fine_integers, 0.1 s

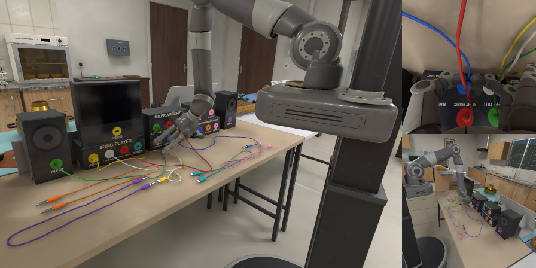R 611 -115 37, 55 -3 -84, 11 99 4, 10, tips 0 -19 158, 30 122 160, 0 14 160, -30 122 160. Base. Camera -7 718 437, 47 -82 -32, -86 -51 4
61078,-11472,3672,1590,25590,21,992,0,-1873,15826,3034,12172,15970,0,1449,15980,-3034,12163,15978,0,0,0

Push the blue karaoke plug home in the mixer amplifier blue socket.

61373,-11479,3727,1590,25592,20,686,0,-2027,15817,3034,12517,15643,0,942,15979,-3034,12539,15625,-7,0,1
